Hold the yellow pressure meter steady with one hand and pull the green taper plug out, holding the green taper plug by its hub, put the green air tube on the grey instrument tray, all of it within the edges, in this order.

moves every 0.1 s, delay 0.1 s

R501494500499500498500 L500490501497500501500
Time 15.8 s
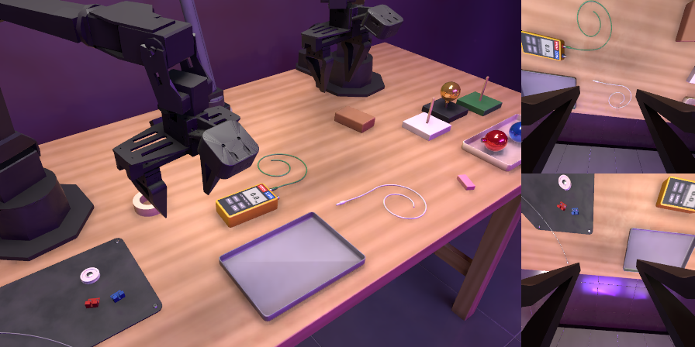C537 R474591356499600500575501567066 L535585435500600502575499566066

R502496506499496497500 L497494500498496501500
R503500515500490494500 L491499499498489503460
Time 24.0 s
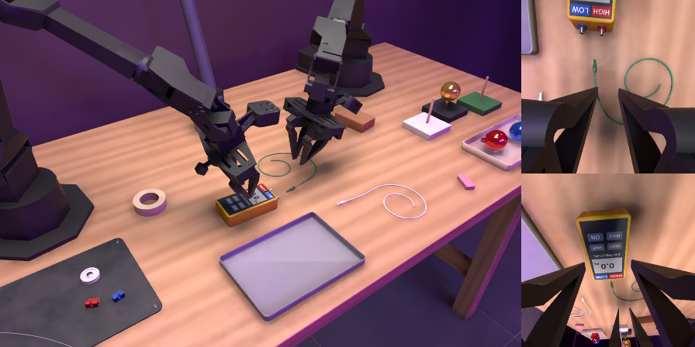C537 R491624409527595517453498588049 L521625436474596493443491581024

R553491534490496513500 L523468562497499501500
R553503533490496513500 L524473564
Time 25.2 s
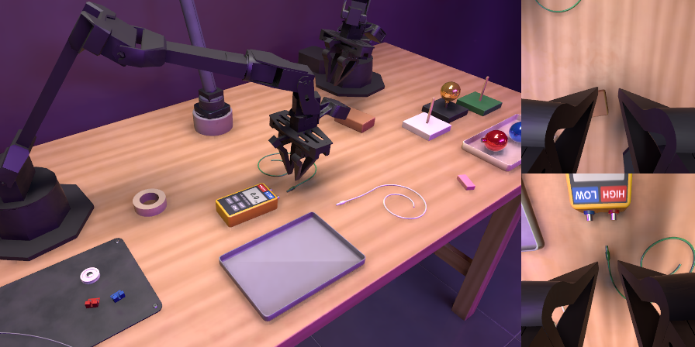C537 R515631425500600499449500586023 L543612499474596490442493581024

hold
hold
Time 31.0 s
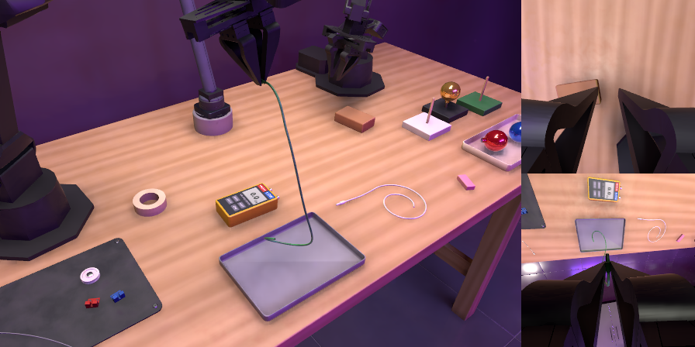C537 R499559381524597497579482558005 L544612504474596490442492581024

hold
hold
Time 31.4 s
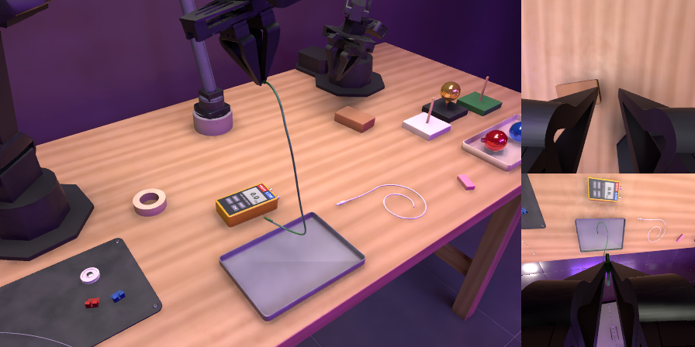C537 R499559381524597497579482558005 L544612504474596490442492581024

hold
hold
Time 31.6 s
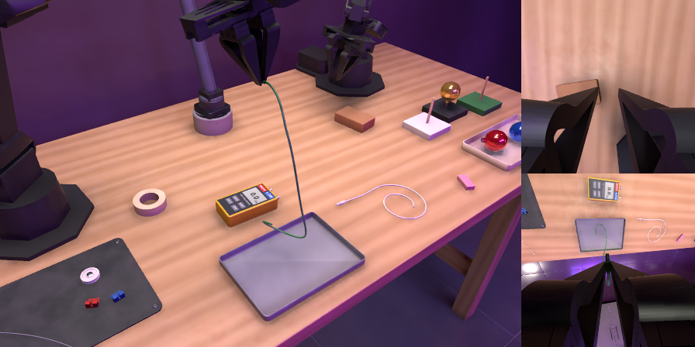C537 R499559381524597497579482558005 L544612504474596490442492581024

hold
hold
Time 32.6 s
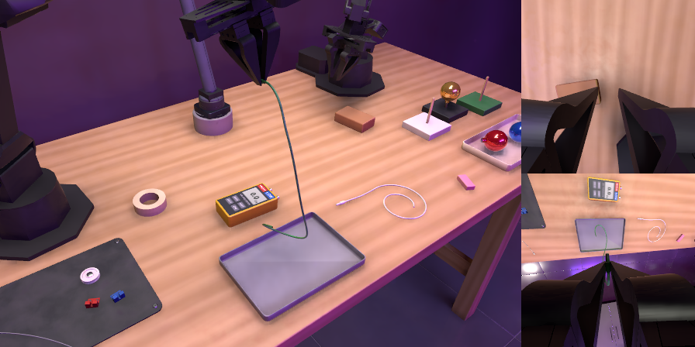C537 R499559381525597497579482558005 L544612504474596490442492581024

hold
R500505499
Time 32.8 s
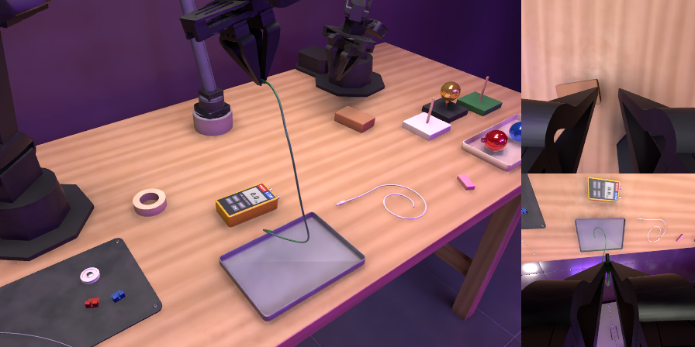C537 R499559381525597497579482558005 L544612504474596490442492581024

R500518499500502498500
R501534499502508497500
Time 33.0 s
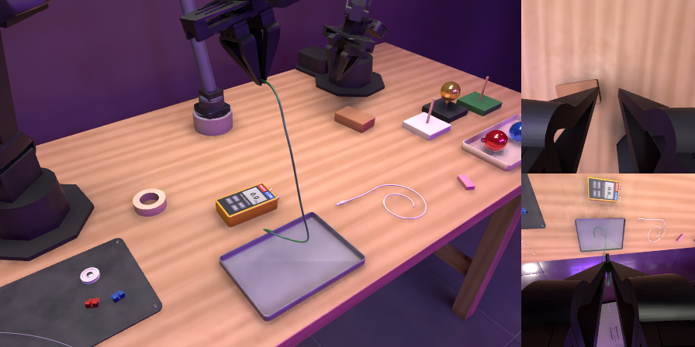C537 R499561380524597497579482558005 L544612504474596490442492581024

R501539500505516495500
R500536502508525493500
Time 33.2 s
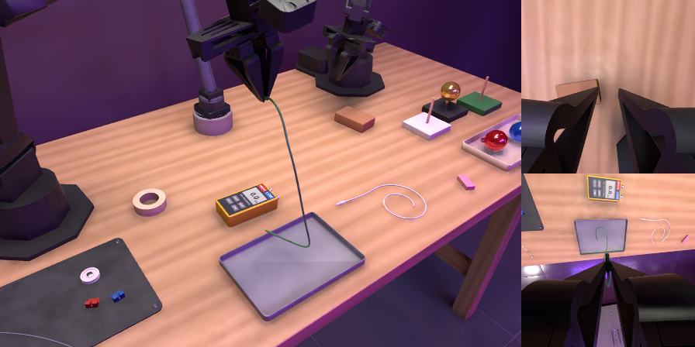C537 R500569380523597498582482554005 L544612504474596490442492581024

R500529503510531492500
R499521504511534492500
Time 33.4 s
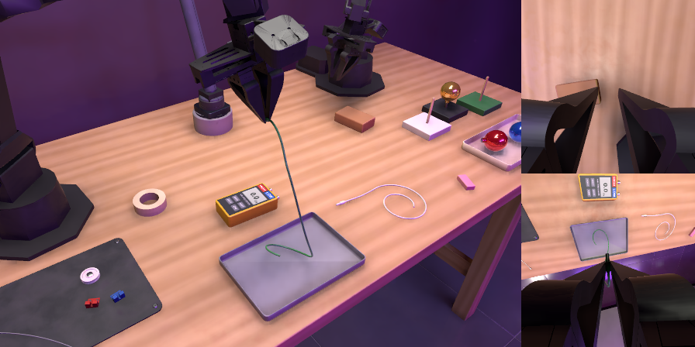C537 R500578381524597499589478540005 L544612504474596490442492581024

R500516506511535493500
R500515506511536494500
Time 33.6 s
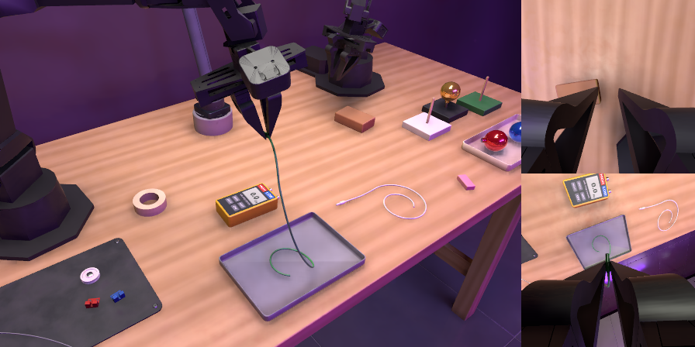C537 R500582381526597500594475525005 L544612504474596490442492581024

R501514508512536495500
R502514510512536496500
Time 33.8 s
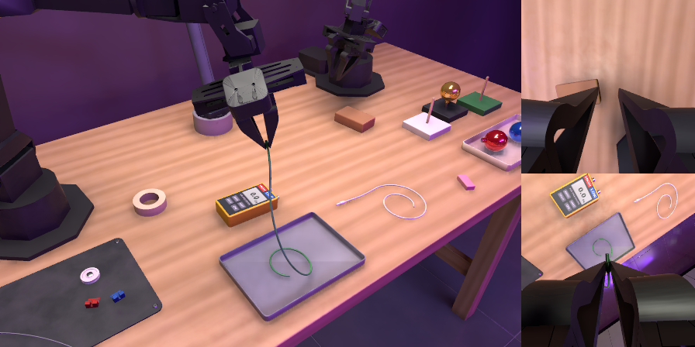C537 R500586382527596500596473502005 L544612504474596490442492581024

R503514512512535496500
R505517512511535497500
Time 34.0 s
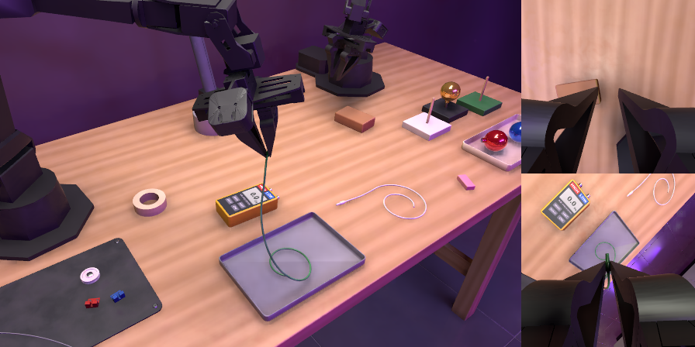C537 R501591383528596501594473479005 L544612504474596490442492581024

R508521511511535498500
R512526509511536499500
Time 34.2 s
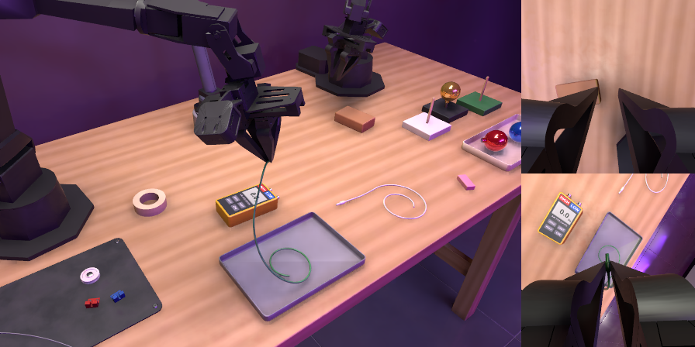C537 R501594384529596501587474458005 L544612504474596490442492581024

R518533506510536501500
R526539501509534503500
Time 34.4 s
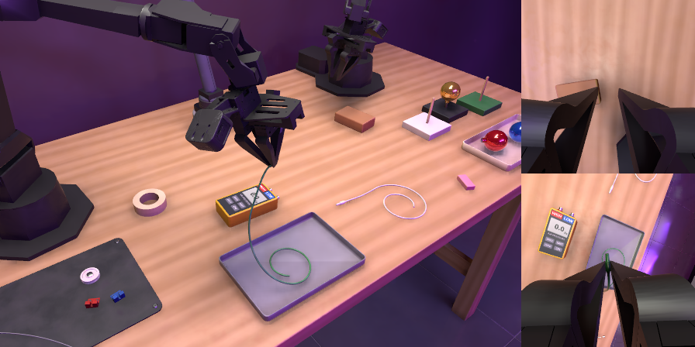C537 R503599386529596501572479434005 L544612504474596490442492581024

R534543497509532504500
R542543493507527504500
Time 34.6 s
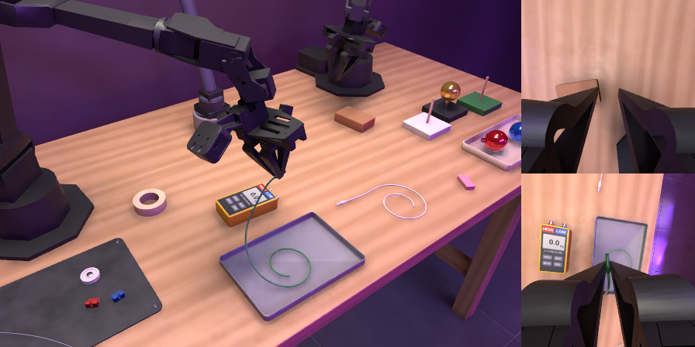C537 R507607387526597501558485420005 L544612504474596490442492581024

R545543489506522504500
R545544487504515505500
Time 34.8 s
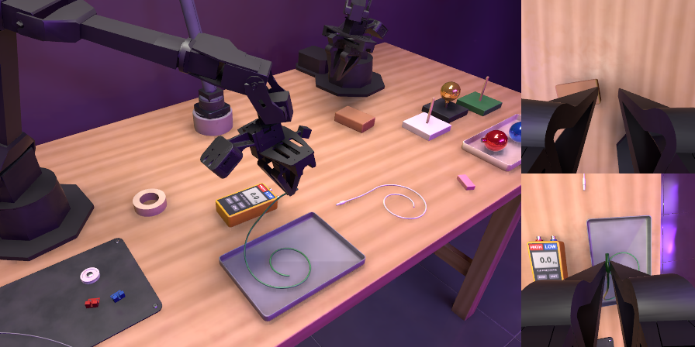C537 R513615386523597502544491411005 L544612504474596490442492581024

R540545486504510506500
R531539489503506506500
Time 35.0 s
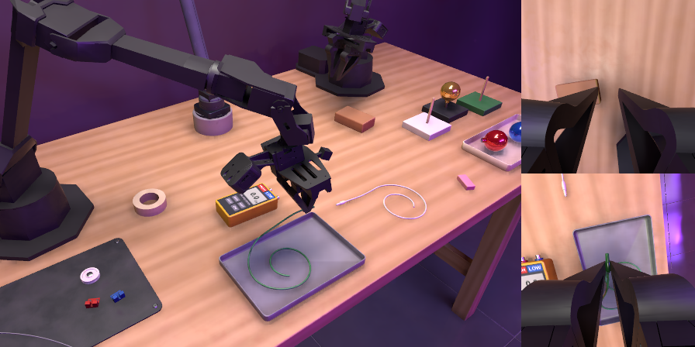C537 R518622385520598502539494408005 L544612504474596490442492581024

R522530492503504504500
R515518496502502502500
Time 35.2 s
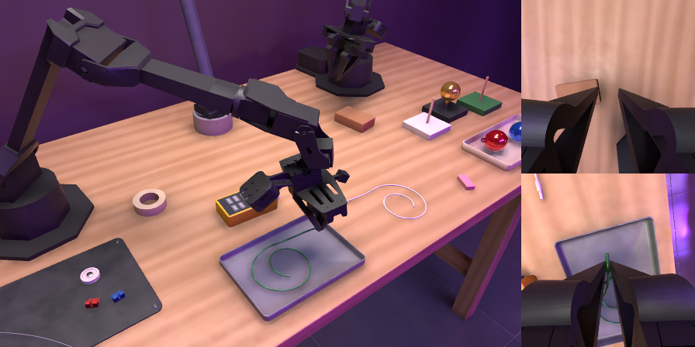C537 R523630383515599503535498406005 L544612504474596490442492581024

R510508498
R507501499
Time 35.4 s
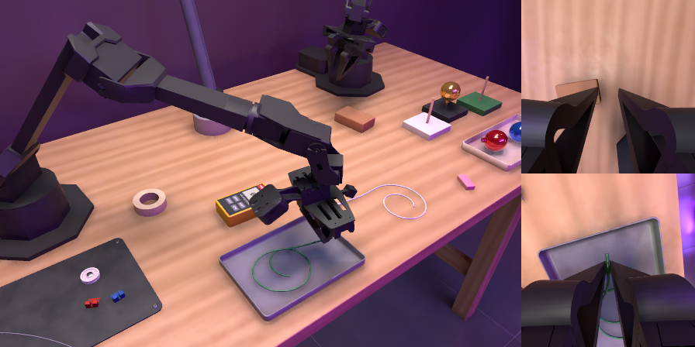C537 R525636382512599504534500406005 L544612504474596490442492581024

hold
R506493498
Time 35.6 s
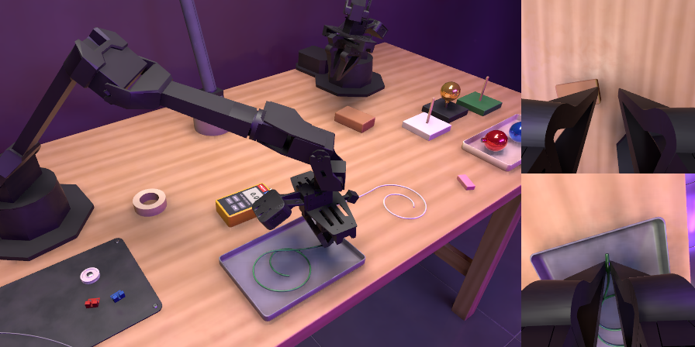C537 R525638382511599505534501406005 L544612504474596490442492581024

hold
R506491498500500498519
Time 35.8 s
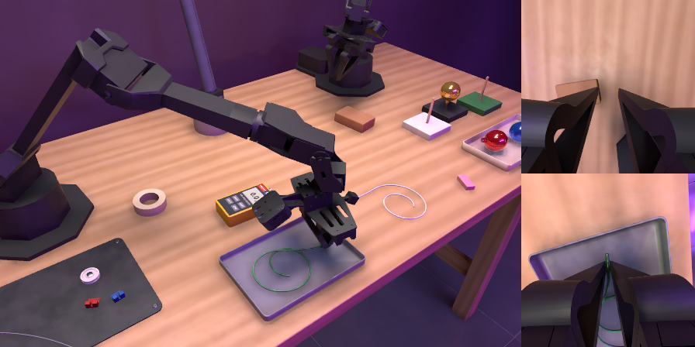C537 R526638382511599505534501406005 L544612504474596490442492581024

hold
hold
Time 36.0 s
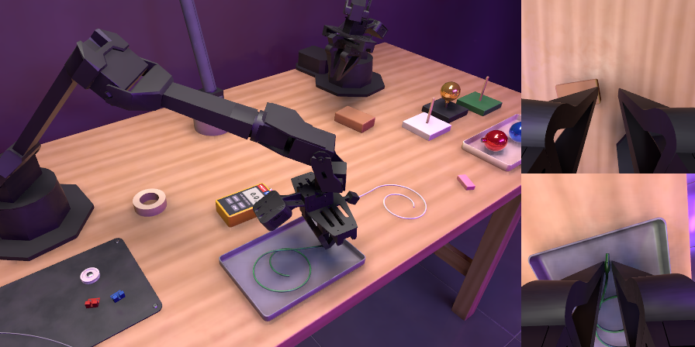C537 R526638382511599505534501406017 L544612504474596490442492581024

hold
R505490499
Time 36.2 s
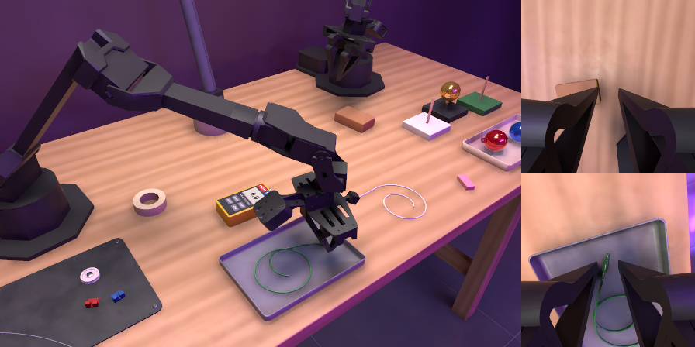C537 R526638382511599505534501406024 L544612504474596490442492581024

R504478499
R503464500
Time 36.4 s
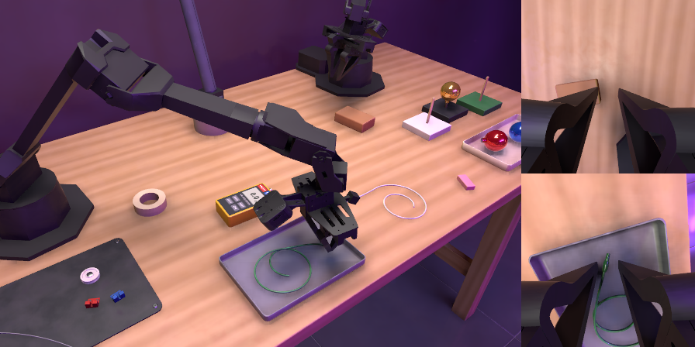C537 R526638382511599505534501406024 L544612504474596490442492581024

R498444500
R491426501499500497540
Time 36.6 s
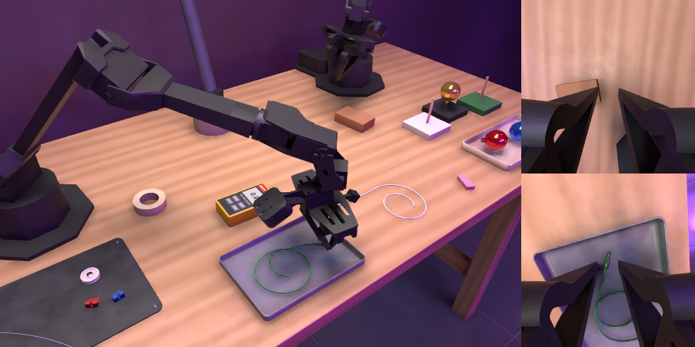C537 R525635382508600505534502406024 L544612504474596490442492581024

R480414503499500495540
R469416504499500495540
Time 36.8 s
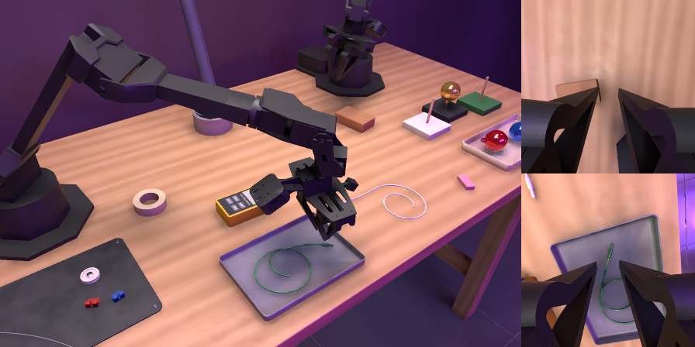C537 R523628383508600505534502406031 L544612504474596490442492581024

R464433505
R466451504
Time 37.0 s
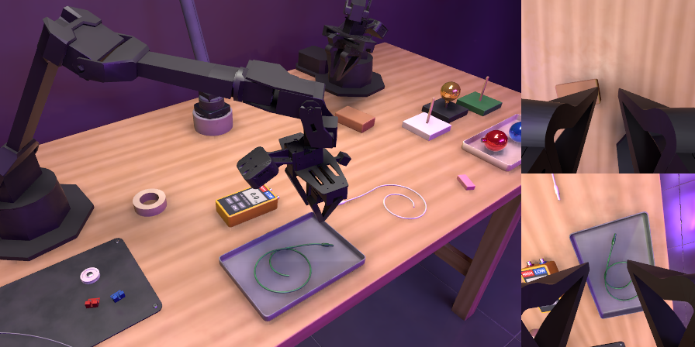C537 R517614384509599505535502406053 L544612504474596490442492581024

R477467502
R487477500
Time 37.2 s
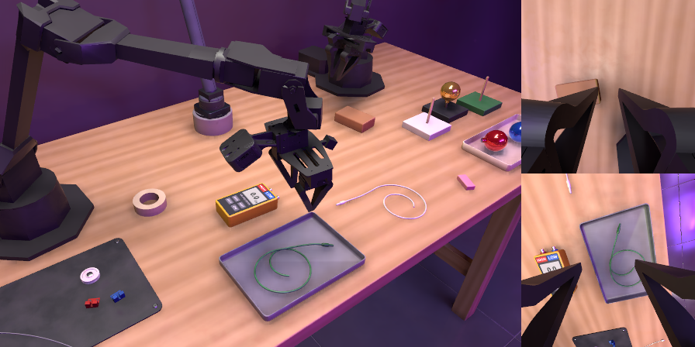C537 R513611384509599505535502406066 L544612504474596490442492581024

hold
hold
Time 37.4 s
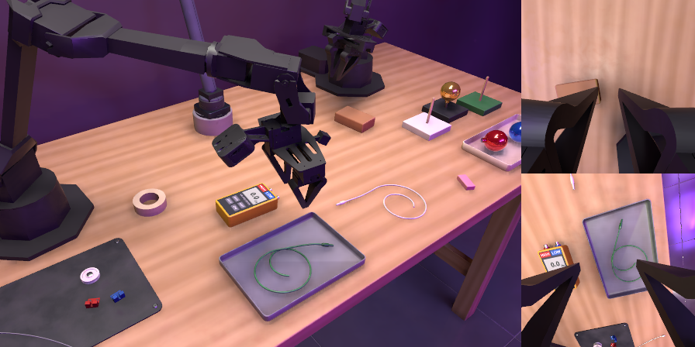C537 R511610384509599505535502406066 L544612504474596490442492581024

hold
hold
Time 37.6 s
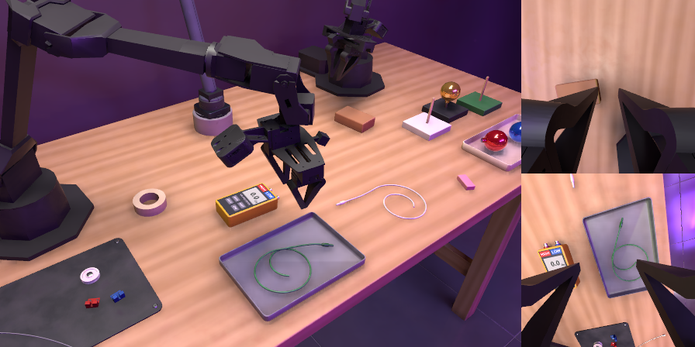C537 R511610384509599505535502406066 L544612504474596490442492581024

hold
hold
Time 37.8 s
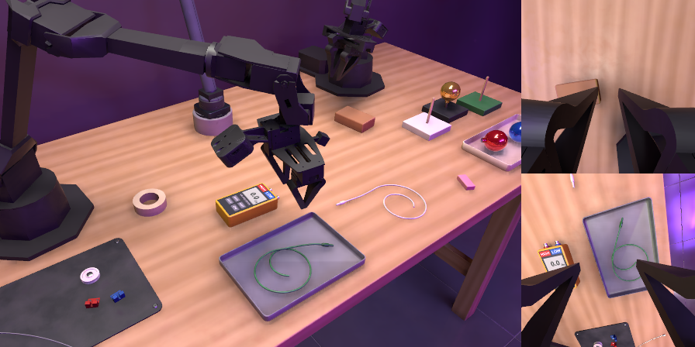C537 R511610384509599505535502406066 L544612504474596490442492581024

hold
hold
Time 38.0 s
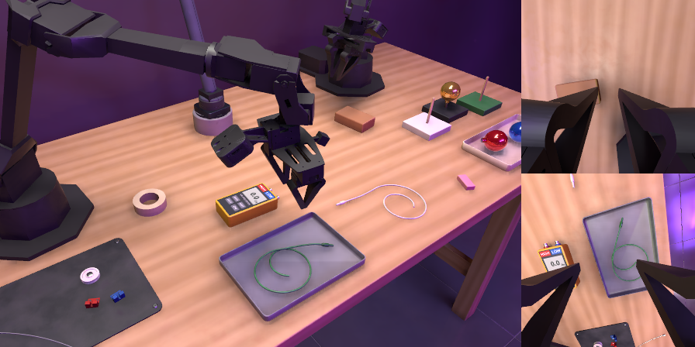C537 R511610384509599505535502406066 L544612504474596490442492581024

hold
hold
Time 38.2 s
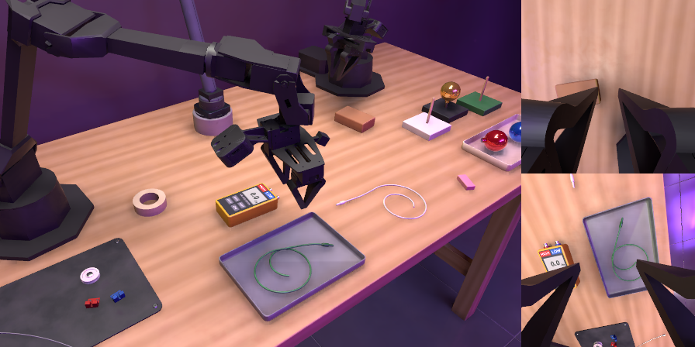C537 R511610384509599505535502406066 L544612504474596490442492581024

done
